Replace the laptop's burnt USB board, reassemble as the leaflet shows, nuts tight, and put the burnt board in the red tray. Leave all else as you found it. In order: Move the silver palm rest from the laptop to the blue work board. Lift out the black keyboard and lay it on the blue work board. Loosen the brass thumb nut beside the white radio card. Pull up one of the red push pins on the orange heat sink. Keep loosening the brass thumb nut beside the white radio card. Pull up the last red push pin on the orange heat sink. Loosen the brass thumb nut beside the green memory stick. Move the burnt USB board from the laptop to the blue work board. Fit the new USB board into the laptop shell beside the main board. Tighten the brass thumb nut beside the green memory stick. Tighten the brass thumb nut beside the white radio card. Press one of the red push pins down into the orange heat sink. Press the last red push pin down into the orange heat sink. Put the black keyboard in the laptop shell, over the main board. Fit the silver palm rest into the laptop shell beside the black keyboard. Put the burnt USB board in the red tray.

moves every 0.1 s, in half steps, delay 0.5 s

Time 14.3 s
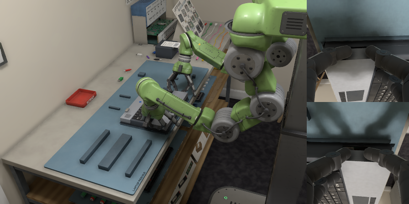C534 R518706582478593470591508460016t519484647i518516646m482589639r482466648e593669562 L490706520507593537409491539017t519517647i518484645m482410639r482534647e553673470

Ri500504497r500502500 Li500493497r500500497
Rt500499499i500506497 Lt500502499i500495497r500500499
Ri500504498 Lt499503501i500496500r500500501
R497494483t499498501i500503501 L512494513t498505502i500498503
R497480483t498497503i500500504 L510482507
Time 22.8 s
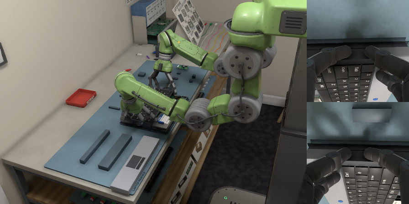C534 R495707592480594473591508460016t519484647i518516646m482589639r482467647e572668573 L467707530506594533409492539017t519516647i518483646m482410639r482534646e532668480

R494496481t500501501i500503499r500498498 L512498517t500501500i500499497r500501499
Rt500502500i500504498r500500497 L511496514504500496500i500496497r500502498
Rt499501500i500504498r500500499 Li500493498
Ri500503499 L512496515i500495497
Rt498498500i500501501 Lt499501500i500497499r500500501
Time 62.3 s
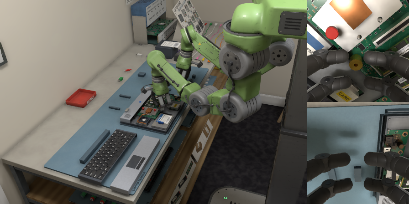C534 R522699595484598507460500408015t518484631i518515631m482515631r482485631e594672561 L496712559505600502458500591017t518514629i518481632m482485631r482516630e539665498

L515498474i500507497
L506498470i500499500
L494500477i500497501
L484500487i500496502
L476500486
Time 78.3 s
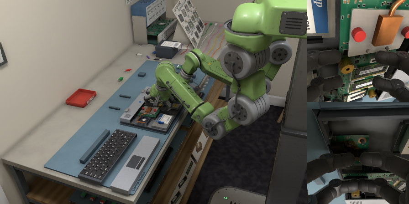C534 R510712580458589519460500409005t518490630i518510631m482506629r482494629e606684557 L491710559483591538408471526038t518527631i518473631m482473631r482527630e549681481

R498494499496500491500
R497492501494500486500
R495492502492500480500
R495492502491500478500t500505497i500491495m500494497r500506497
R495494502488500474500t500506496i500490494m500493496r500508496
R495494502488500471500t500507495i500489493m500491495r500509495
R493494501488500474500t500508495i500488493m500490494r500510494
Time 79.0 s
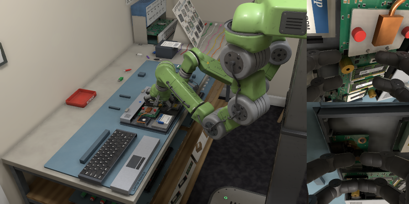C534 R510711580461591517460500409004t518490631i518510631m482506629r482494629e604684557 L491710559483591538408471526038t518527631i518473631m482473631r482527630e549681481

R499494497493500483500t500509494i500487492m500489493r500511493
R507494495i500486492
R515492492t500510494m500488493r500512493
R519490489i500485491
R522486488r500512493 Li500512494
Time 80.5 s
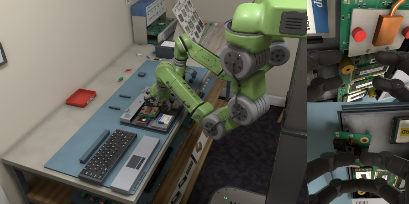C534 R512702583482598509457501410004t519490631i518510631m482505629r482495629e589676560 L491710559482591538408471526038t518527631i518473630m482473631r482527630e549681481

R459502573506510510500
R459502573506510510500
R460502574507510508500
R460502574507510508500
R460504570506510510500
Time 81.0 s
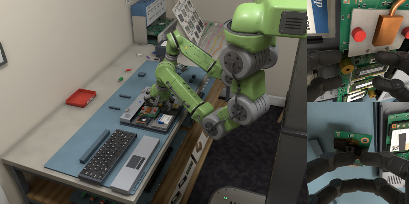C534 R501703603478596516449502414004t519490631i518510631m482505629r482495629e578677567 L491710559483591538408471526038t518527631i518473630m482473631r482527630e549681481

R470514554505508512500
R483526534507506513500
R493532514507502513500 L496494500
R500532500506500510500 Li500512496
R502526496
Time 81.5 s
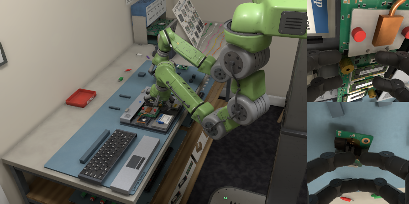C534 R489704624473594523441503419004t519490631i518510631m482505629r482495629e568675575 L491710559483591538408471526038t518527631i518473630m482473631r482527630e549681481

R502518496
R501510498
Rt499511492i501485491m500488492
Ri501485491 Li500511496
Ri501485491
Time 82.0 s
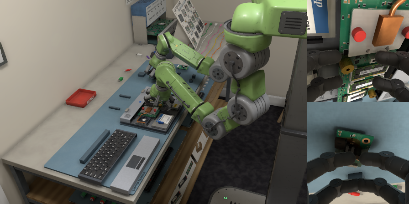C534 R485710633466590528438501422004t519490631i518510631m482505629r482495629e569677577 L491710559483591538408471526038t518527631i518473630m482473631r482527630e549681481

Rt500508495i501489494m500490495r500509495
Rt500503498i500496498m500496498r500503498
Rt500499500i500501500m500501500r500499500
Rt500498500
Rt500497500i500502500m500502499r500499499
Rt500497500i500503500m500502499r500498499
Rt500495500i500507500m500507500r500493500
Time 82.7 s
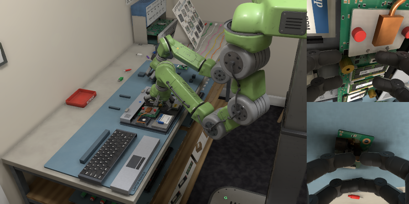C534 R485713633465589529438501422004t518490631i518510631m482506630r482494629e570678576 L491710559483591538408471526038t518527631i518473631m482473631r482527630e549681481

Rt500490500i500511500m500513501r500487501
Rt500486501i500515500m500517501r500483501
Rt500487501i500513500m500516501r500484501
Rr500489501
Rt500495501
Rt500497501m500503500 Li500510496
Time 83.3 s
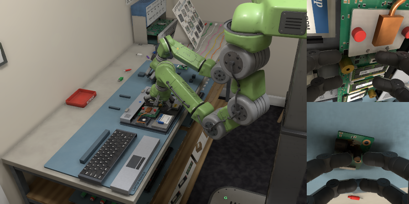C534 R485713633465589529438501422014t518485631i518515631m482511629r482489629e570678576 L491710559483591538408471526038t518527631i518473631m482473631r482527630e549681481

Rt500497501
R500498500t500498499
R500486500
R502470501t500500499
R509462505t500501500
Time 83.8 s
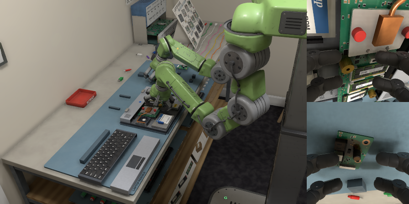C534 R485713633465589529438501422042t518471631i518529631m482528631r482471631e570678576 L491710559483591538408471526038t518527631i518473631m482473631r482527630e549681481

R520462510500498500500t500502500
R542476523502494501500
R562490538504488502500
R573498546502486501500
R577498548503488499500
R579498549504488500500
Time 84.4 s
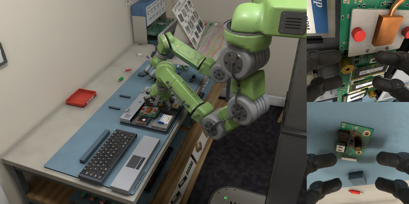C534 R485708633465589529438501422044t518469631i518529631m482530631r482471631e570677577 L491710559483591538408471526038t518527631i518473631m482473631r482527630e549681481

R579500549504486500500
R579498549504486500500
R577498548504488500500
R572498543504490500500
R563498539503490499500
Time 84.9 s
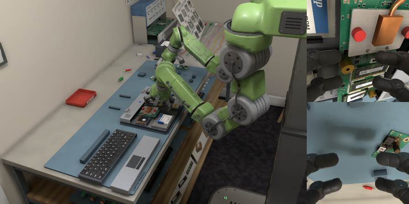C534 R501705643461588527445502416043t518470631i518529631m482530631r482471631e578679578 L491710559483591538408471526038t518527631i518473631m482473631r482527630e549681481

R548498529503492499500
R531498518
R514498507500498500500
R504498502
hold
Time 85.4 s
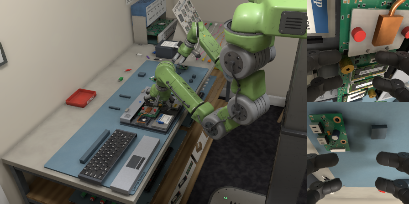C534 R522705656457587525456504410043t518470631i518529631m482530631r482471631e587680580 L491710559483591538408471526038t518527631i518473631m482473631r482527630e549681481

hold
hold
hold
R500498496
hold
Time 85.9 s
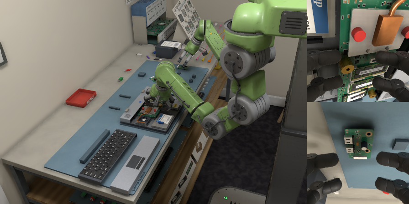C534 R530704661456586524460505408043t518470631i518529631m482530631r482471631e589679583 L491710559483591538408471526038t518527631i518473630m482473631r482527630e549681481

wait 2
R490510502
R479522505
R481526506
R488526505
R495524502
R499518497
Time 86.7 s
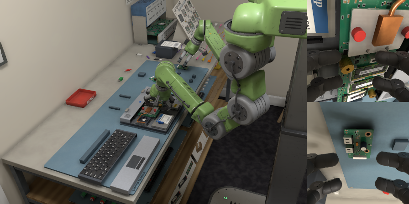C534 R529704661456587524460505408043t518470631i518529631m482530631r482471631e589679582 L491710559483591538408471526038t518527631i518473630m482473631r482527630e549681481

R500510496
hold
hold
R501498498
Rt500503500i500497500m500497500r500503500
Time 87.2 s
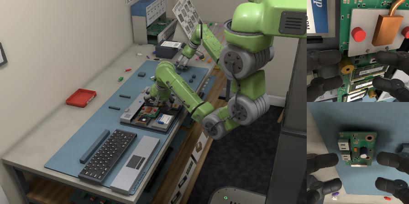C534 R526711663456587524460505408043t518470631i518529631m482530631r482471631e587680583 L491710559483591538408471526038t518527631i518473630m482473631r482527630e549681481

Rt500509500i500491500m500492500r500509500
Rt500504500i500497500m500497500r500502500
Rt500502499i500496498m500496498r500504498
Rt500502498i500494497m500496498r500504498
Rt500504498i500493497m500494498r500506498
Rt500505498i500492497m500494498r500506498
Rt500507498i500490497m500494498r500506498
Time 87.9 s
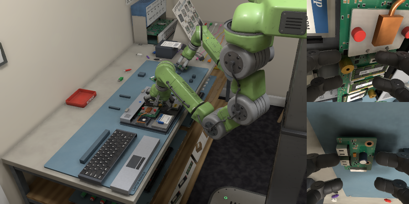C534 R525713663456587524460505408037t518474631i518527631m482527631r482474631e588681583 L491710559483591538408471526038t518527631i518473630m482473631r482527630e549681481

R502496496t500506499i500492498m500498500r500502500
Rt500506498
R501498498i500491497
hold
hold
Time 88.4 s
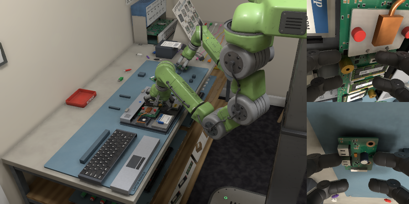C534 R526713663456587524460505408035t518475630i518525630m482520628r482481629e588681583 L491710559483591538408471526038t518527631i518473631m482473631r482527630e549681481

R501496498
R501480498
R500462496
R498452486
R496454469501500498500
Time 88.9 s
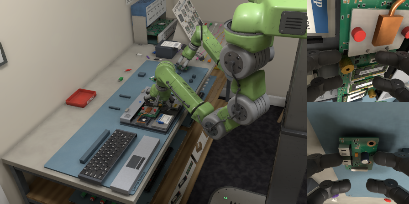C534 R526713662456587524460505408034t518476631i518526631m482518628r482483628e588681582 L491710559483591538408471526038t518527631i518473631m482473631r482527630e549681481

R493470438499500493500i500490496m500499500r500501500
R491490412495500488500t500506497i500488495m500498499r500502499
R485498401493500487500t500507497i500487494m500496498r500504498
R484500398495500488500t500508496i500485493m500495497r500505497
R487500397495500488500t500509496i500484493m500495498r500505498
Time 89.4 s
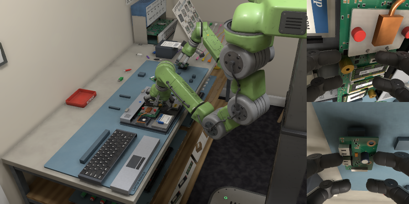C534 R526706661456586524460505409034t518476631i518526631m482518628r482483628e587679583 L491710559483591538408471526038t518527631i518473630m482473631r482527630e549681481

R488502395493500487500t500510495i500482491m500496498r500504498
R487502397492500489500t500511496i500485494m500494498r500507498
R487500397494498490500t500507499i500493499m500494499r500506499
R489500416496498491500t500496505i500509507m500508506r500492506
R495500457t500493505m500510506r500489506
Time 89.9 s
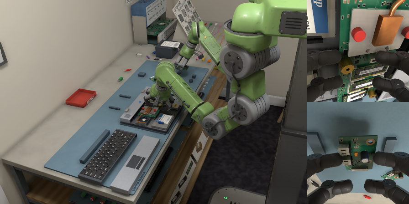C534 R523702640464591522460506409034t518476631i518526631m482514627r482486627e589680573 L491710559483591538408471526038t518527631i518473630m482473631r482527630e549681481

hold
R500500500498500499500
hold
hold
L501500498500500500500
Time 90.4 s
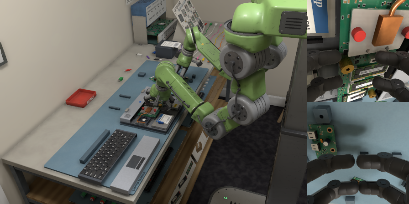C534 R520703613473594518461506408003t518489627i518508625m482509626r482492626e592680564 L491710559483591538408471526038t518527631i518473631m482473631r482527630e549681481

hold
hold
Li500508497
Li500507497
R504500502t500501500i500499500r500501500
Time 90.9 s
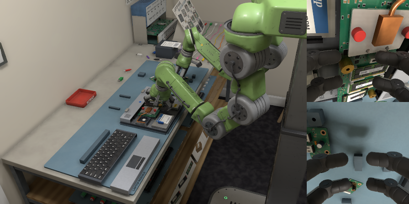C534 R520703612474595517461506408020t518482631i518518630m482518630r482482630e592680564 L491710559483591538408471526038t518527631i518473630m482473631r482527630e549681481

R509500513502502505500t500504498i500495498m500495498r500505498 Li500506498
R514502525502502510500t500501500i500499500m500499500r500501500
R519504534501502512500t500504498i500495498m500495498r500505498
R520506539501504512500t500499501i500500501m500500501r500500501 Li500505498
R521506542502504514500i500501501m500501501r500499501
R520504539502502514500t500499501 Li500505499
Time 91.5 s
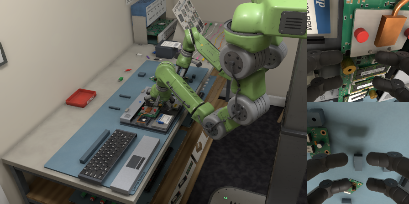C534 R520703613474595517461506408020t518482631i518518630m482518630r482482630e592680564 L492710559483591538408472526036t518527631i518475630m482473631r482527630e550681481

R516504530502502510500m500501501 Li500505499
R512502522501502507500 Li500504499
R506500510
R504500500502502501500
Li500504499
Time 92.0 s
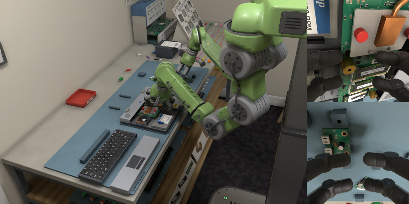C534 R524704622464591519458502409014t518484630i518514630m482515630r482485630e596683563 L492710559483591538408472526037t518527631i518475630m482473631r482527630e550681481

R501498498 L498496499
R497500501
R489510504 Li500504499
R482520504
R485524504 Li500503499
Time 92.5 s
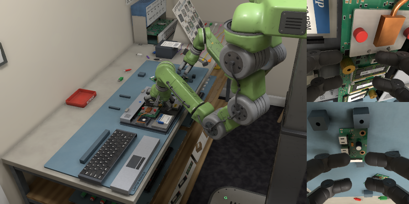C534 R527705628459589520457500410016t518484631i518516631m482516631r482484630e597684563 L491710559483591538408472526037t518527631i518474630m482473631r482527630e549681481

R490524502
R496522500
R501516498
hold
hold
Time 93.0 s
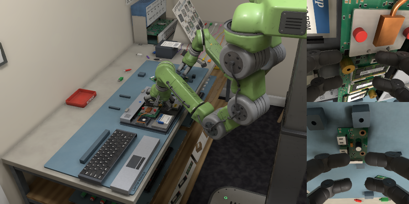C534 R524708628459589520457500410016t518484631i518516631m482516631r482484630e596684563 L491710559483591538408471526037t518527631i518474630m482473631r482527630e549681481

R501500498
hold
Rt500504500i500496500m500496500r500504500
Rt500505500i500495500m500495500r500505500
Ri500495500m500495500r500505500
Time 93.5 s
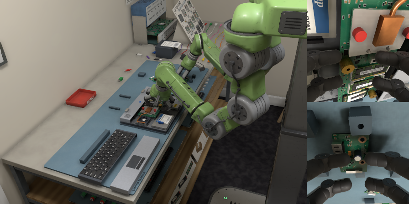C534 R523713629459589520457500410016t518484630i518516631m482516631r482484630e596685563 L491710559483591538408471526038t518527631i518473630m482473631r482527630e549681481

Rt500503501i500495500m500495500r500505500
Rt500498501i500500499m500495500r500505500 Li500503500
Rt500498500m500495500r500505500
Ri500501500m500495500r500505500
Rt500503499i500495498m500497498r500503498 Li500503499
Rt500506497i500490495m500493494r500507494
Rt500506498i500491496m500494495r500506495
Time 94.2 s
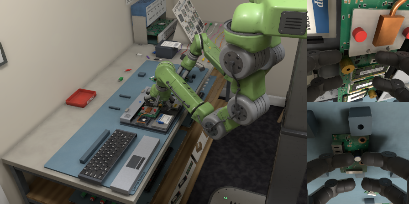C534 R523713629459589520457500410007t518489630i518512631m482511631r482489631e596685563 L491710559483591538408471526038t518527631i518473630m482473631r482527630e549681481

Ri500493497r500505497 Li500504498
hold
hold
hold
Li500504498
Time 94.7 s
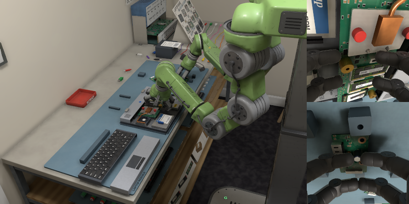C534 R523713629459589520457500410005t518489630i518510630m482506630r482494630e596685563 L491710559483591538408471526039t518527631i518472631m482473631r482527630e549681481

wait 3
R501486498
R501472498
R501460503
R501456512
R503468538498498495500
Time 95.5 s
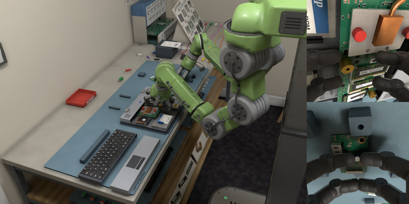C534 R523713629459589520457500410005t518490630i518510630m482506629r482494629e596685563 L491710559483591538408471526039t518527631i518473631m482473631r482527630e549681481

R505486561496498491500
R506496577496498491500
R507500580497498492500
R508498578497498492500i500492496
R507500575497498492500t500505496i500491495m500493496r500507496 Li500505498
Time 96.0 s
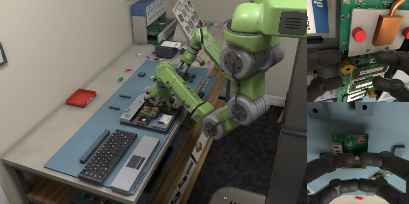C534 R523705631459589520457500410004t518490630i518510630m482506629r482494629e594683565 L491710559483591538408471526039t518527631i518473631m482473631r482527630e549681481

R505506565499498493500t500506496i500490494m500491495r500508495
R503514551499498493500t500507495i500488493m500490494r500509494
R502518528t500508494i500487492m500489493r500511493
R502520505t500509494i500486491m500488492r500512492
R502514496t500508495i500488493m500490494r500510494 Li500505499
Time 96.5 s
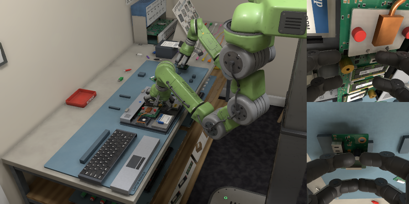C534 R525704652466593515459500409004t518490630i518510631m482506629r482494629e585678582 L491710559483591538408471526039t518527631i518473630m482473631r482527630e549681481

Rt500505497i500492496m500494497r500505497
Rt500504498i500493497m500496498r500504499
hold
Rr500504498
R502500496503500504500t500504497m500495497
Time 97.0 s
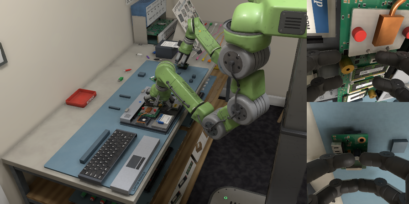C534 R525709661470594513460500408004t518490630i518510630m482505629r482495629e582675590 L491710559483591538408471526038t518527631i518473630m482473631r482527630e550681481

R502502496503500508500
R504504497504500511500
R504504496504500511500
R504504496504502511500
R502502496503502508500
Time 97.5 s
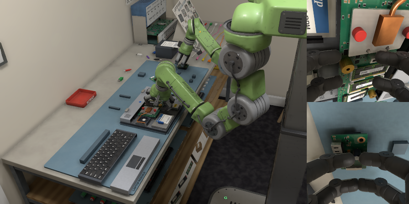C534 R525709661469594514460501408004t518489631i518509631m482506630r482494630e582675590 L491710559483591538408471526038t518527631i518473631m482473631r482527630e549681481

R501500498
hold
hold
hold
Rt500502499i500497499m500497499r500502499
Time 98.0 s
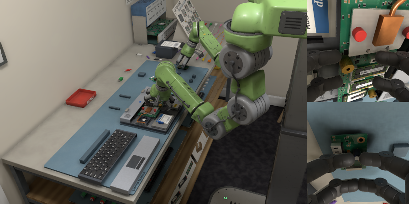C534 R526711661461591517459499409004t518489631i518510631m482506630r482494629e585678586 L491710559483591538408471526038t518527631i518473631m482473631r482527630e549681481

Rt500500501i500499500m500499500r500501500
Rt500499500i500501500m500501500r500499500
Rt500498500i500502500m500502500r500498500
Rt500497499i500503499m500502499r500498499
Rt500495500i500506500m500507500r500493500
Rt500490500i500510499m500512500r500488500
Rt500486501i500514500m500517501r500483501
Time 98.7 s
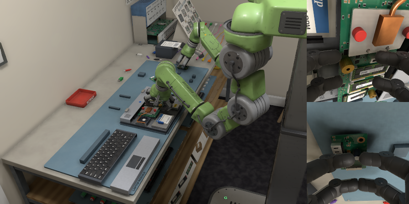C534 R526711661460590517459499409004t518489631i518509631m482506630r482494630e586679586 L491710559483591538408471526038t518527631i518473631m482473631r482527630e549681481

Rt500486501i500514500m500517501r500484501
Rt500492500
Rt501497500m500506500r500494500
hold
Rt500500499i500501500
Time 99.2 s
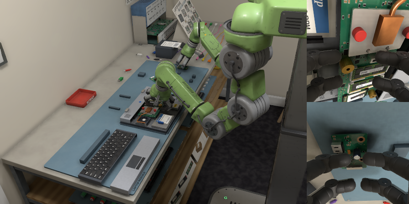C534 R526711661460590517459499409016t518483631i518515631m482513630r482487630e586679586 L491710559483591538408471526038t518527631i518473631m482473631r482527630e549681481

hold
R502490496
R502478496
R505470498504500502500
R514474498509498505500
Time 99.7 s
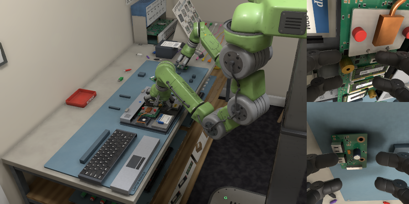C534 R526711661460590517459499409043t519470631i518529631m482529631r482471631e586679586 L491710559483591538408471526038t518527631i518473631m482473631r482527630e549681481

R519480498512498506500
R518488500511500505500
R512494499507500504500
hold
hold
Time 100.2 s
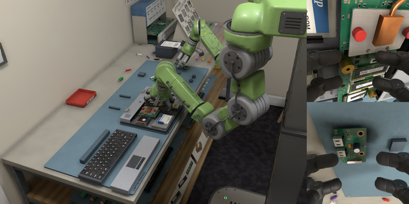C534 R526707661460590518459500409043t518470630i518529631m482529631r482471630e586678586 L491710559483591538408471526038t518527631i518473631m482473631r482527630e549681481

hold
R490510502499498502500
R481522506499496502500
R483526507
R489526504500498500500
